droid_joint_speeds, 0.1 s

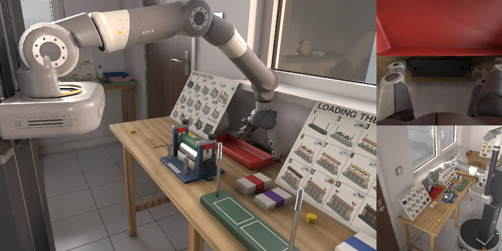R joints -15 71 4 57 -19 56 -100, 761 211 20, 7 2 -100, -24 97 1, 152, tips 0 -93 175, 30 125 157, 0 91 178, -30 125 157. Torso joints 755. Base. Camera 236 -723 463, 21 92 -32, 98 -22 2

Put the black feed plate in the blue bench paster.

[0.00, 0.00, 0.00, 0.00, 0.00, 0.00, 0.00, 0.08, 0.000, 0.006, 0.010, 0.000, 0.000, 0.000, 0.000, -0.021, 0.014, 0.000, -0.010, 0.010, 0.000, 0.000, 0.000, 0.00]
